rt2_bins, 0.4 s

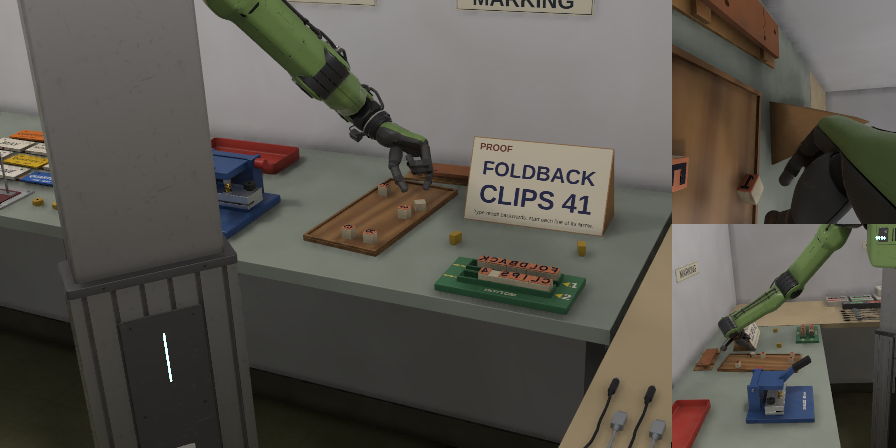R 179 -604 60, -68 20 -70, -28 -96 0, 16, tips 15 25 124, 15 69 125, 7 43 74, -10 40 66. Base. Camera -1517 188 813, 86 -31 -41, -37 -93 -6

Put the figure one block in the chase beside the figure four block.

0 125 125 122 128 126 126 213 128 128 128 128 128 128 128 128 128 128 128 128 128 128 128
